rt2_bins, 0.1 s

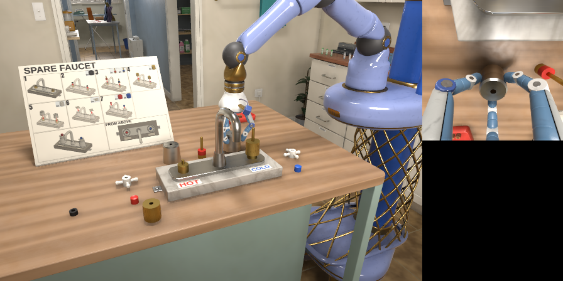R 636 49 886, 1 0 -100, 86 -51 1, 45, tips 0 -30 146, 27 15 146, -27 15 146. Base. Camera 1046 881 1290, -34 -84 -41, -93 38 -1

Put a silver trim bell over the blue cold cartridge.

0 128 129 138 128 128 128 201 128 128 128 128 128 128 128 128 128 128 128 128
